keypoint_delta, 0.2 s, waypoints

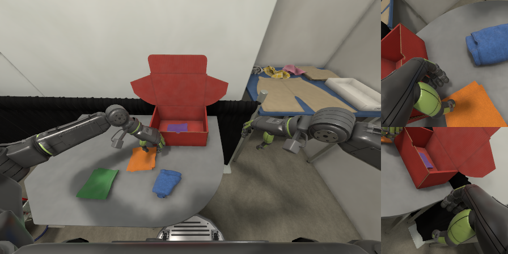R 236 397 288, -5 100 8, -58 -9 81, 50, tips 15 14 125, 21 79 125, 4 79 125, -13 80 122, -28 81 110. L -175 507 313, -14 99 -3, -98 -14 -10, 35, tips 15 -22 124, 21 -72 125, 4 -72 126, -13 -73 122, -28 -75 109. Base. Head 0 48. Camera 1361, 0 74 67, 100 0 0

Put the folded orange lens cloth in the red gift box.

R501500501497500503502501495t500500500i500500500m500499500r500500500l500500500 L500548500496499499505501500t500499500i500500500m500500500r500500500l500500500 B500500500
